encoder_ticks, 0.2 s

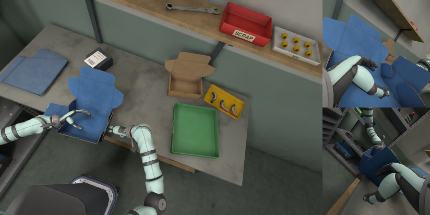R joints 49 44 -35 86 125 -82 -35, 504 -115 906, 0 26 -97, 0 97 26, 55, tips 13 6 104, 18 73 105, 3 73 105. L joints 31 45 -41 101 100 -13 33, 508 61 919, -1 -97 -24, -100 3 -7, 63, tips 13 -1 104, 18 -78 106, 3 -77 106. Torso joints 249. Base. Camera 332 -292 1757, 43 0 -90, 31 -94 15
2604,2544,1655,3030,3465,1118,1646,55,13,6,104,18,73,105,3,73,105,2397,2556,1586,3196,3182,1901,2428,63,13,-1,104,18,-78,106,3,-77,106,249,0,0,2048

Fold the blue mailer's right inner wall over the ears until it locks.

2596,2562,1666,3024,3488,1103,1630,55,13,6,105,17,73,106,3,74,105,2440,2562,1527,3190,3103,1953,2504,64,12,-2,105,18,-78,105,3,-77,106,249,-2,14,2049
